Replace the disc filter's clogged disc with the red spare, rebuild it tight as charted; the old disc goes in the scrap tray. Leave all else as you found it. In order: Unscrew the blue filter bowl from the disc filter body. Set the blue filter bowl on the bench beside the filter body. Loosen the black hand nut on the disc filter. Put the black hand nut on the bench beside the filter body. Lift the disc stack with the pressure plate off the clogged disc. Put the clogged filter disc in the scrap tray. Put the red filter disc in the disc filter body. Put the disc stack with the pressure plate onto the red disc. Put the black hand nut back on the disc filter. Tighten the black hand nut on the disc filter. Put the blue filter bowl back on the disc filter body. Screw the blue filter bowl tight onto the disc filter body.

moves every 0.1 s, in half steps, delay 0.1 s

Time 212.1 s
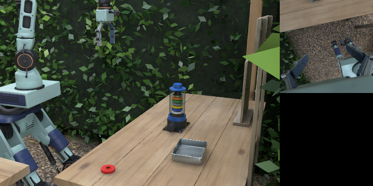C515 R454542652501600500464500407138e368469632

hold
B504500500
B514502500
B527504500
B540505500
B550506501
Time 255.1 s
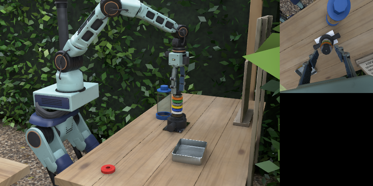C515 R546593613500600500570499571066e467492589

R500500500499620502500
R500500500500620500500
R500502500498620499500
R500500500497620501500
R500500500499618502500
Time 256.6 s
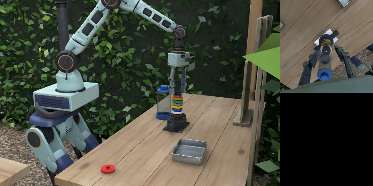C515 R546594613500600500416500445066e466487614

R500502500499620502500
R500502500497622501500
R500500500498622499500e499502522
R500500500498620499500
R499500497498618499500
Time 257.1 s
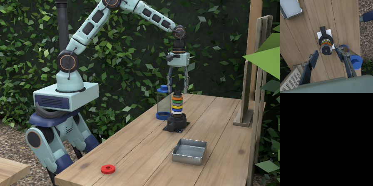C515 R546594613500600500414500552066e467487621

R501502503500618500500
R499500502500610500460
R500498500498570499460
R500500500498524499460
R500500500500502500460
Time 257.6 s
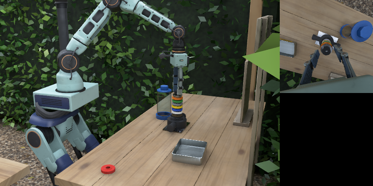C515 R545594613500600500485500599054e467488628

R501500498500498500460
R500500500500500500466
hold
hold
R500500500500490500500
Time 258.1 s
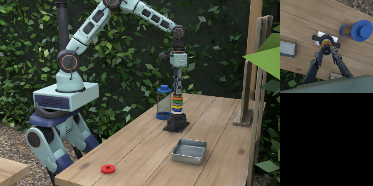C515 R545594613500600500485500599030e467488628

R500498500500450500500
R500498500500406500500
R500496500502384501500
R500494500502380501500
R500494500502380501500
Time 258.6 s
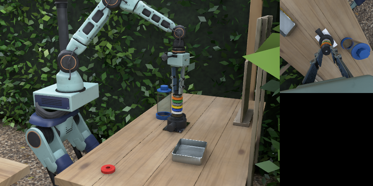C515 R546594613500600500425501566030e466487624

R500492500502380501500
R500492500502380501500
R500492500502380501500
R500492500501380503500
R500492500501380503500
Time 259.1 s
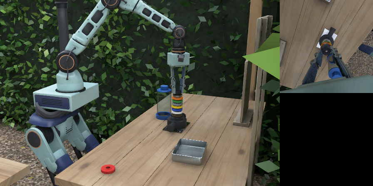C515 R546594613501600499408501460030e466486616

R500494500501382503500
R498494499501380503500
R498494499501378503500
R498494499501380503500
R498494499501380503500
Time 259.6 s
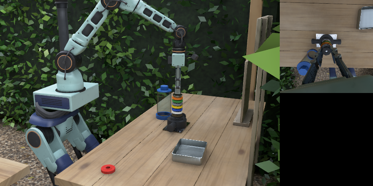C515 R546594613501600500495500400030e466487609

R498494499502380501500
R498494499502378501500
R498494499502378501500
R498494499502382501500
R498494499502382501500
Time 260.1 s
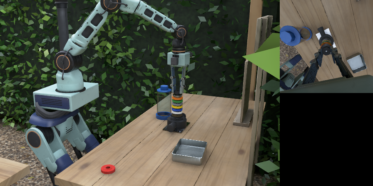C515 R546594613501600500588499452030e466488601

R498494499502380501500
R498494499502380501500
R499494497501378503500
R501494498501380503500
R501494498502382501500
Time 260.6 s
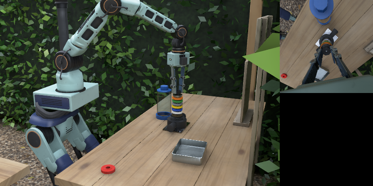C515 R546594613501600500581500558030e467490593

R501494498502380501500e506520460
R501494498502380501500
R501494498502388501500
R501494498502430501500
R501494498500474500500
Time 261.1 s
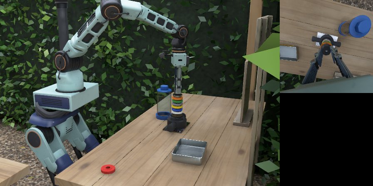C515 R546594613500600500490500599030e468495584

hold
hold
R500494500500502500517
hold
hold
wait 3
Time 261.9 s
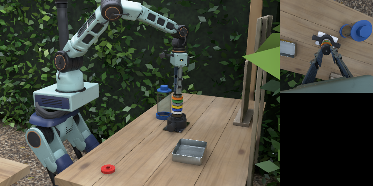C515 R546593612500600500485501599034e468496583

R499502502
hold
R499500502500526500518
R500502500500574500500
R500502500500608500500
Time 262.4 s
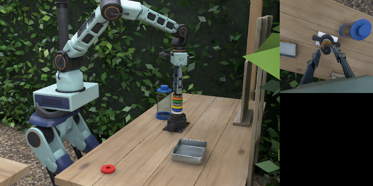C515 R546593612500600500493500600053e468495583

R499502502500620500500
R500500500498622499500
R500500500497620501500
R500500500499620502500
R500500500500620500500
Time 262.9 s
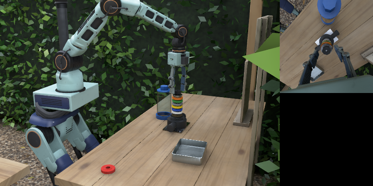C515 R546593613500600500584500554065e467491592

R500500500498620499500
R500500500497618501500
R500500500497620501500
R500500500500618500500
R500500500500620500500
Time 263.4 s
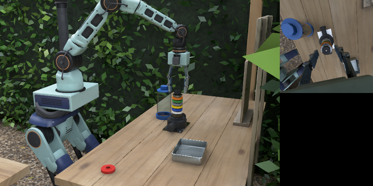C515 R546593613500600500586500448065e467488601

R500500500498618499500
R500502500497620501500
R500502500499620502500
R500502500500620500500
R500500500498622499500
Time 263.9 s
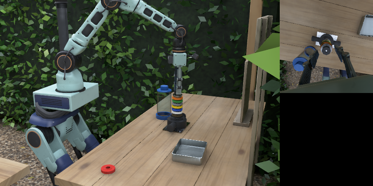C515 R546593613500600500491500400065e467487609

R500500500498618499500
R500500500498620499500
R498500499499620502500
R500500500499618502500e500502521
R500500500498620499500
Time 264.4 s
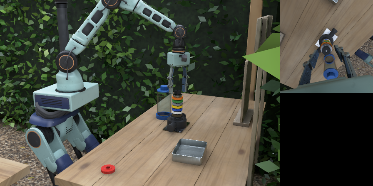C515 R546594613500600500406500465065e466487617

R500500500498618499500
R500500500498620499500
R500502500498618499500
R500502500500620500500
R500500500500622500500
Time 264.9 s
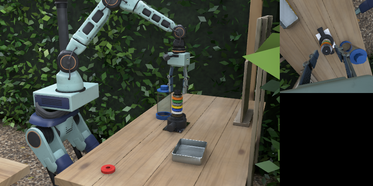C515 R546594613500600500428500569065e466487624

R500500500500594500460
R499500502498546499460
R500500500500512500460
R501500498500500500460
R501500498500498500460
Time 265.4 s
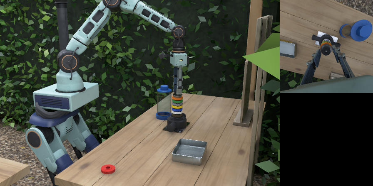C515 R546594613500600500486500599040e467488628

hold
hold
hold
R500500500500474500500
R500498500500426500500
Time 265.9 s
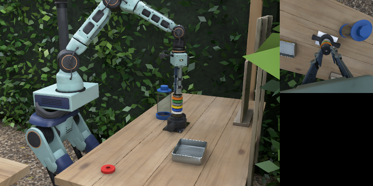C515 R546594613500600500485500599030e467488628

R500496500500390500500
R500494500500382500500
R500492500500382500500
R500492500502382501500
R500490500502378501500
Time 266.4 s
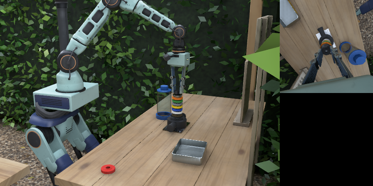C515 R546594613500600500413500549030e466487622

R500490500502378501500
R500490500502382501500
R500490500502382501500
R500490500502380501500
R500490500502380501500
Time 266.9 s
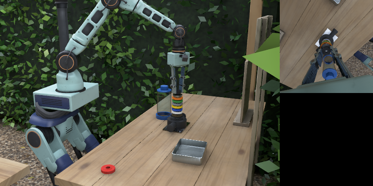C515 R546594613501600500419500442030e466486615

R500490500502382501500
R500490500502380501500
R500490500502382501500
R500490500502380501500
R500492500502380501500
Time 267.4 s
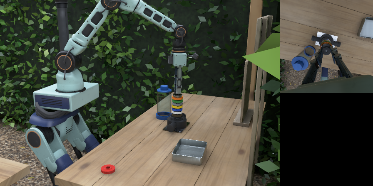C515 R546593613500600500517500401030e466487607

R500492500502378501500
R500492500502380501500
R500492500502382501500
R500492500504380502500
R500492500504382502500
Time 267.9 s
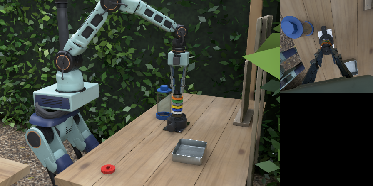C515 R546593613501600499596499473030e466488600

R500492500502380501500
R500492500502380501500e503514461
R500492500502380501500
R500490500502378501500
R500490500502382501500
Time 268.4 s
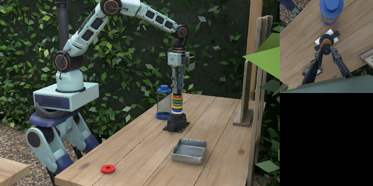C515 R546593613500600499566500575030e467492590

R500490500502382501500
R500490500502406501500
R500490500502454501500
R498496499
hold
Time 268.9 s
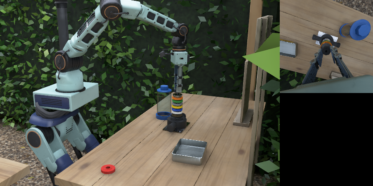C515 R546591613500600500485500599030e468495583

hold
R498484499500506500500
R503466495500514500500
R511460474500532500500
R524474451500550500500
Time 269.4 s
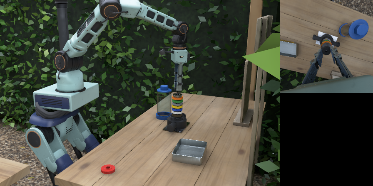C515 R546588612500600500490500599030e467494584

R535498426499568502500
R541524415499578502500
R542548418498580499500
R537564427498580499500
R529582441498582499500
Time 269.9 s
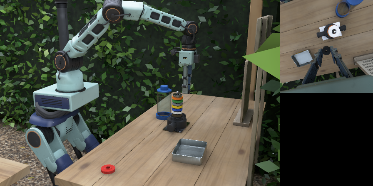C515 R555590593499600501550500586030e471499582

R522596455496582498500
R513604471496582498500
R510604481498580499500
R505606487498580499500
R503600490498576499500
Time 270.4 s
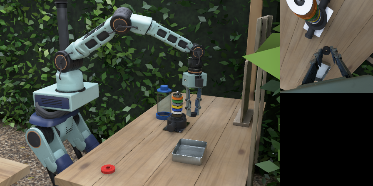C515 R561616582500600500596500527030e481511581

R502588496498558499500
R500570500498536499500
R498550499498518499500
R499532502
R500514500
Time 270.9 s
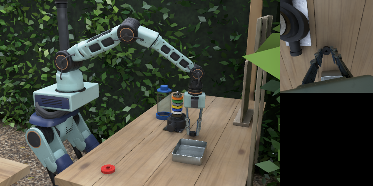C515 R561637580500600500598500481030e487521583

hold
hold
R500506500500500500521
hold
hold
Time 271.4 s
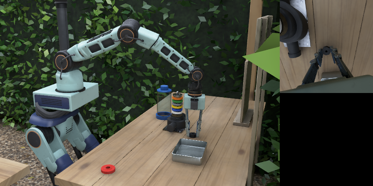C515 R561639580500600500598500481033e488522583

hold
R500500500
hold
R500488500
R500466500502502501500
R500438500500516500500
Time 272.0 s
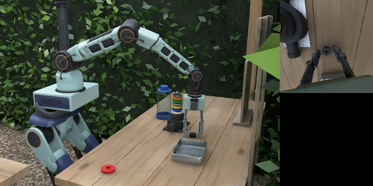C515 R561639580500600500598500481052e487522583

R501416503500538500500
R499400506500554500500
R497398505500558500500
R495396509500560500500
R492402514499560502500
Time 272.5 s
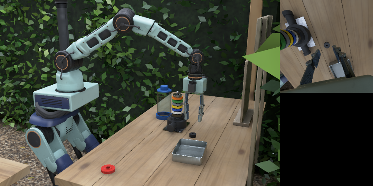C515 R561616581501600500585499447051e481508587

R490402522499560502500
R486406531500558500500
R478416545502560501520
R471434562501560503500
R466458577499560502500
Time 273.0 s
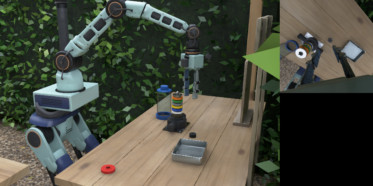C515 R557590589501600500544500410053e473495596

R458484587499558502500
R457504584500558500500e471470537
R465524570500552500500
R477540547500538500500
R490552522501522503500
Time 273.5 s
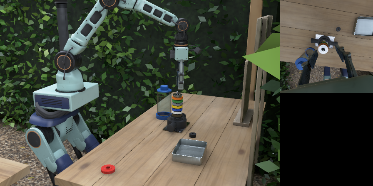C515 R547587610501600500492500400072e465486608

R497560505
R500562500
R500560500
R500558500
R498558499
